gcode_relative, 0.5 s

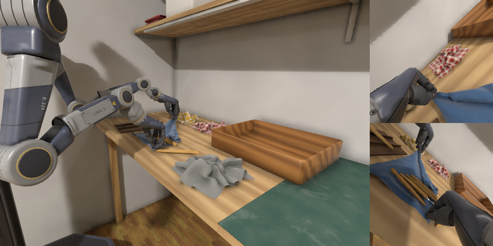R 401 -104 780, 9 2 -100, 99 11 9, 0, tips 13 44 125, 20 51 126, 2 48 126, -12 47 122, -27 49 109. L 629 98 821, 23 -6 -97, -94 23 -24, 0, tips 14 -41 125, 21 -52 126, 6 -48 126, -13 -47 122, -28 -49 109. Base. Camera 74 -766 1070, 56 78 -27, 81 -58 1

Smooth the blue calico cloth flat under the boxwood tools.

T1 G91 G1 X-0.2 Y0.0 Z-0.5 A-0.2 B0.3 C0.0 S0.0
T2 G91 G1 X1.2 Y0.6 Z-5.9 A-0.1 B-0.4 C0.0 S0.0
